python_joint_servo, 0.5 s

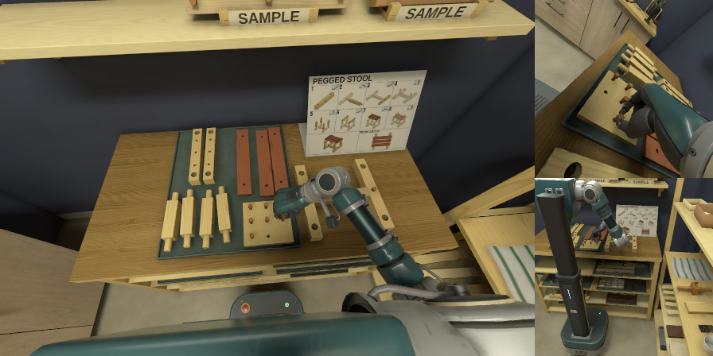R joints 3 29 -20 107 65 -81 -65, 369 -78 919, 0 7 -100, -1 100 7, 0, tips 15 36 124, 16 58 125, 6 44 67, -10 40 59, -21 40 54. Torso joints 878. Base. Head -4 59. Camera 120 -9 1583, 51 -3 -86, -7 -100 0
arm.servo_j([0.048, 0.505, -0.352, 1.874, 1.138, -1.407, -1.139])
arm.gripper.move(0.000)
arm.move_thumb(0.015, 0.036, 0.124)
arm.move_index(0.016, 0.058, 0.125)
arm.move_middle(0.006, 0.044, 0.067)
arm.move_ring(-0.010, 0.040, 0.059)
arm.move_little(-0.021, 0.040, 0.054)
torso.move(0.878)
base.move(0.000, 0.000, 0.000)
head.move(-0.071, 1.029)

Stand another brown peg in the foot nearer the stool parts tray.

arm.servo_j([0.093, 0.564, -0.238, 1.905, 1.248, -1.473, -1.137])
arm.move_thumb(0.019, 0.066, 0.110)
arm.move_index(0.022, 0.026, 0.108)
arm.move_middle(0.006, 0.044, 0.063)
arm.move_ring(-0.011, 0.042, 0.056)
arm.move_little(-0.021, 0.041, 0.052)
